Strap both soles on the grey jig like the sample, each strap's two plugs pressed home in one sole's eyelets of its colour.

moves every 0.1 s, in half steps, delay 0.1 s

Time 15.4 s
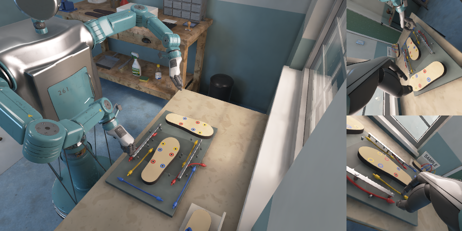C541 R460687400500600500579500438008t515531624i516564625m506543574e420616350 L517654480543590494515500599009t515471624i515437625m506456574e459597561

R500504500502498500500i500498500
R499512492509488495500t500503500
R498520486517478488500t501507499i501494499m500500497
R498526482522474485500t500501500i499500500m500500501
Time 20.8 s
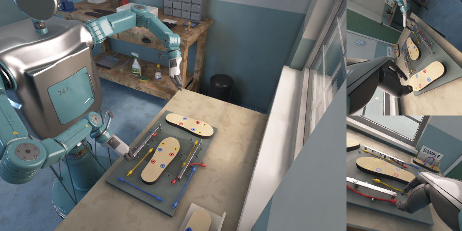C541 R460693399520595523576500435011t515528625i515566626m506544574e407625339 L517654480543590494515500599009t515471624i515437625m506456574e459597561

R502512504t500501500e505502505
R505522505e507508509
R505526505e505512509
R503524506e503512510
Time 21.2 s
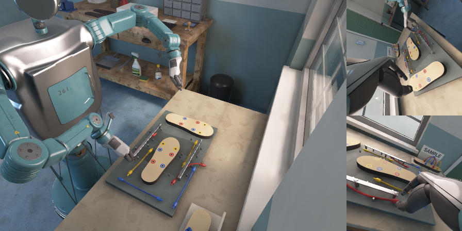C541 R461695400520595524576500435011t515529625i515566626m506544574e408627341 L517654480543590494515500599009t515471624i515437625m506456574e459597561

R502516504
R502510504
R502506502
hold
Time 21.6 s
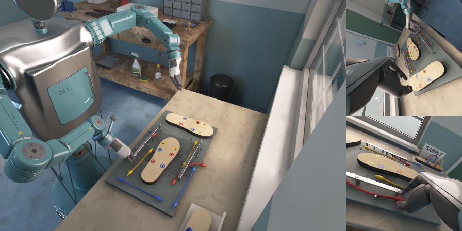C541 R461699401520595524576500435011t515529625i515565626m506544574e408628342 L517654480543590494515500599009t515471624i515437625m506456574e459597561

hold
Rt500505500i500494500
hold
Rt500506500i501492500
Rt500507499i501492499
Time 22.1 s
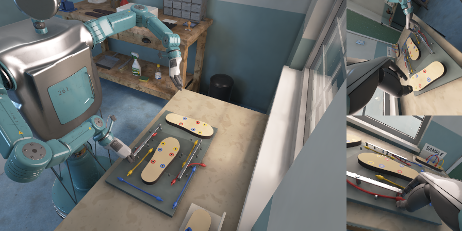C541 R461698401520595524576500435007t515530625i515561626m506544574e408628342 L517654480543590494515500599009t515471624i515437625m506456574e459597561

Rt500507499i501492499
hold
Rt501507498i501496498m500500499
Rt501511497i501493497m500500497
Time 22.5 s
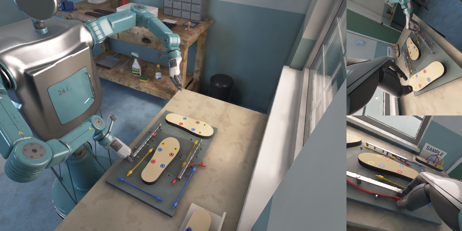C541 R461698401520595524576500435003t515531625i516555626m506544574e408628342 L517654480543590494515500599009t515471624i515437625m506456574e459597561

Ri501493497
Rt501511497i501492498m500500497
Rm500500497
Rm500500497
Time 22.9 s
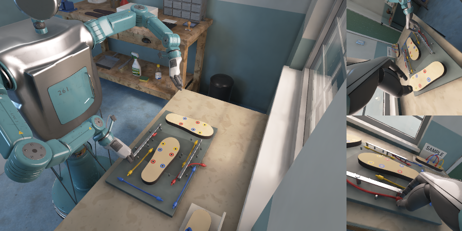C541 R461698401520595524576500435002t515533625i516555626m507544570e408628342 L517654480543590494515500599009t515471624i515437625m506456574e459597561

hold
R500502498m500500497
R496498497
R491496495
R487490496t500509497i501493497m500500497
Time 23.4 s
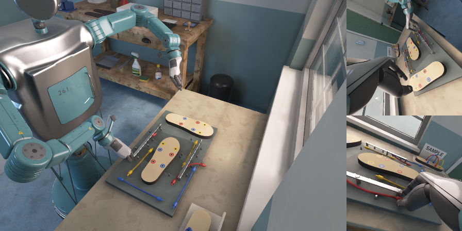C541 R461698401520595524576500435001t515533625i516555626m507544567e408628342 L517654480543590494515500599009t515471624i515437625m506456574e459597561

R485486496t500506498i501495498m500501498
R487480496m500501500
R489474495t500505499m500500502
R490466501
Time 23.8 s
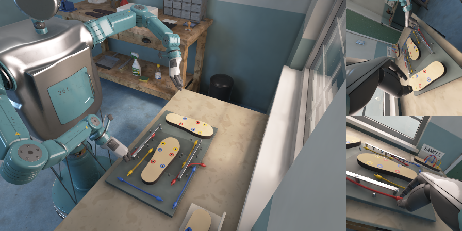C541 R458696400520595524576500435002t515533624i516556626m507545565e406627340 L517654480543590494515500599009t515471624i515437625m506456574e459597561

R491458507e507478495
R496440519e518470502
R502426528m500500501e525466509 L500500498500502500500
R504428534e531472518 L496504484501508504500
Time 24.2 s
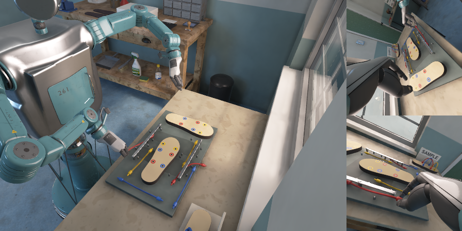C541 R457684402521595524576500435001t515534625i516555625m507544567e409621340 L517654479543590494515500599009t515471624i515437625m506456574e459597561

R507442539e536478526 L492508469501514510500
R516456544t500503499e539486535 L489514443504526518500e557454444
R517468540t500503501i500499501m500499507e535490534 L488514441504528518500e560448434
R511484521 L493506465503516510500
